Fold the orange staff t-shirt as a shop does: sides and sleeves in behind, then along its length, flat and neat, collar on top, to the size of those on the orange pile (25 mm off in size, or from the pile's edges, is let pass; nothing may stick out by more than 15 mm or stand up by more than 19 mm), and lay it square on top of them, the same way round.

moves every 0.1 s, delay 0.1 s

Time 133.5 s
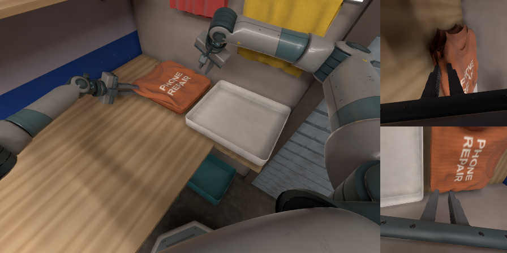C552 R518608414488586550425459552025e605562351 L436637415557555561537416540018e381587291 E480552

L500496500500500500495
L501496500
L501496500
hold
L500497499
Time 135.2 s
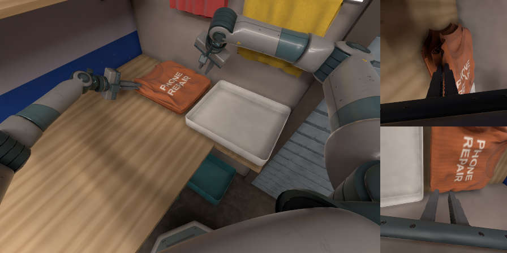C552 R518608414488586550425459552025e605562351 L439635420560553559538415537005e387588296 E480552

L507497507501503500500
hold
hold
hold
hold
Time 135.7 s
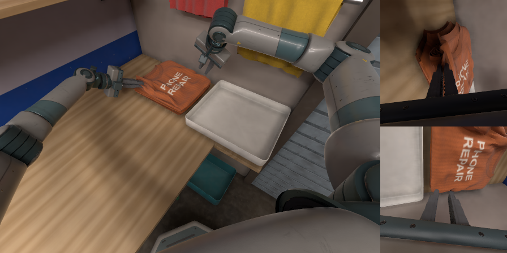C552 R518608414488586550425459552025e605562351 L442634423562553557539415535005e393587299 E480552

hold
L499499497500499500500
L497499494
L494500491500498500500
L492500489499497500500
L491500487499496500500
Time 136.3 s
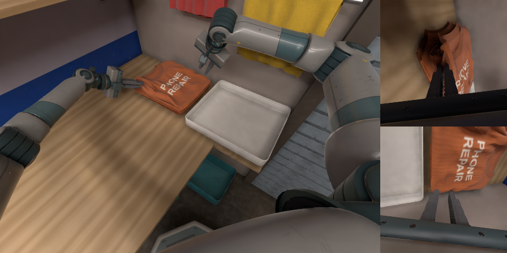C552 R518608414488586550425459552025e605562351 L441634422562553558539415536005e391588298 E480552

L491500487499496500500
L490500486500496501500
L491500487500497501500
L492500488500497501500
L494500489
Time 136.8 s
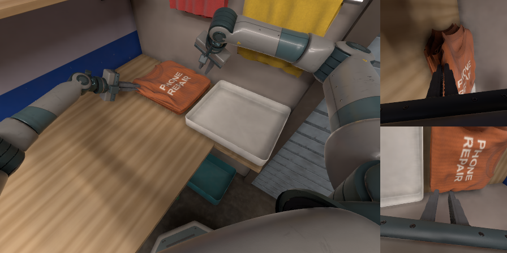C552 R518608414488586550425459552025e605562351 L438635417558554561538416539005e384588293 E480552

hold
hold
hold
hold
L499497498500499499500
L499495499501499498500
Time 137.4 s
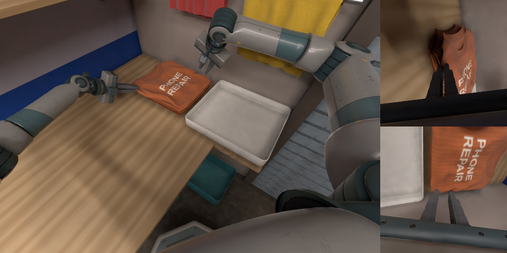C552 R518608414488586550425459552025e605562351 L436635415557554561537416540005e381588291 E480552

L499493499502499497500
L500491499504499497500
L500491500505499496500
L501491501506499495500
L502493502506499495500e504511497
